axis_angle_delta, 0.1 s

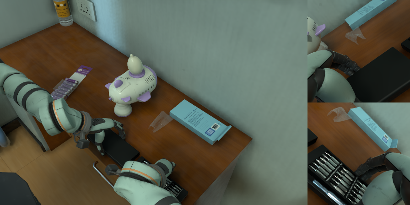R 460 -59 17, -2 10 -99, 98 21 0, 55, tips 13 3 105, 20 71 106, 6 71 105. L 425 112 15, 5 -26 -97, -98 -19 0, 60, tips 13 -4 105, 18 -76 105, 4 -77 105. Base. Camera 253 -322 678, 41 55 -73, 80 -60 -1

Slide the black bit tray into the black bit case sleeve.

right position: -0.2 0.5 0.0; rotation: -0.13 -0.08 -0.99 1.0; gripper: 4.0; thumb: 0.1 1.4 0.0; index: -0.1 -0.7 0.0; middle: 0.0 -0.7 -0.1
left position: 0.0 0.0 0.0; rotation: -0.69 0.72 -0.04 0.1; gripper: 4.5; thumb: 0.1 -1.5 0.0; index: 0.0 0.9 0.0; middle: 0.0 0.6 0.0
base: 0.0 0.0 0.0
